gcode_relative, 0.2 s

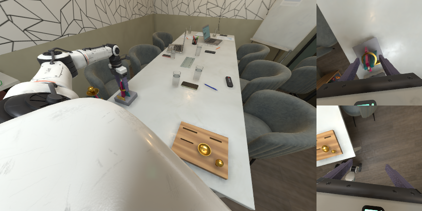R 465 -345 343, 0 0 -100, 0 -100 0, 128. L 353 706 119, 0 0 -100, 15 -99 0, 76. Base. Head 48 47. Camera 123 60 597, 46 51 -73, 75 -67 0

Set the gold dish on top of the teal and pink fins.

T2 G91 G1 X-0.1 Y-0.1 Z11.0
